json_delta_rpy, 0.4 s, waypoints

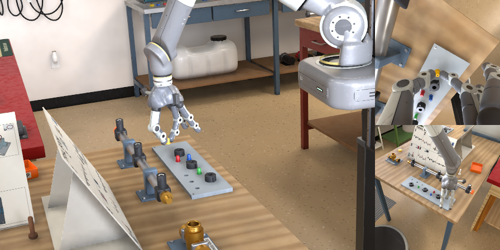R 502 -349 61, 0 0 -100, -85 -53 0, 7, tips 0 -16 176, 30 108 169, 0 14 178, -30 109 170. Base. Camera 786 1535 735, -17 -93 -32, -98 21 -7

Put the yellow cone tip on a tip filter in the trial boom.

{"arm": {"position": {"x": 19.4, "y": 87.0, "z": 25.4}, "rotation": {"roll": 0.0, "pitch": 0.2, "yaw": 0.0}, "grip": 0.00, "thumb": {"thumb_x": 0.0, "thumb_y": 4.7, "thumb_z": -1.7}, "index": {"index_x": 0.0, "index_y": -8.0, "index_z": 4.3}, "middle": {"middle_x": 0.0, "middle_y": -8.4, "middle_z": -2.9}, "ring": {"ring_x": 0.0, "ring_y": 2.0, "ring_z": -1.4}}, "base": {"forward": 0.2, "left": 0.0, "turn_left": 0.0}}
